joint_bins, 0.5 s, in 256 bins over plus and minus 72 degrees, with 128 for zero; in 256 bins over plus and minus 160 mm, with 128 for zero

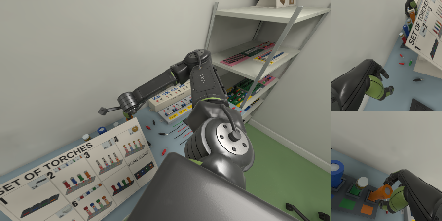R joints 106 66 -125 120 -134 72 -78, 457 -349 126, -1 0 -100, 81 -58 -1, 43, tips 15 18 125, 24 76 126, 6 75 125, -10 40 66, -21 39 59. L joints 98 49 -98 84 113 -56 -31, 556 194 232, 0 0 -100, -50 87 0, 13, tips 15 -27 124, 15 -66 125, 7 -44 74, -10 -40 66, -21 -39 60. Torso joints 466. Base. Head -59 44. Camera 65 -72 618, 37 -62 -70, -86 -51 0

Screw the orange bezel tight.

128 129 128 129 128 128 127 82 128 133 128 128 122 128 128 125 128 128 128 128 128 128 128 128 128 128 128 128 128 128 33 128 128 128 128 128 128 128 128 128 128 128 128 128 128 128 128 128 128 128 128 128
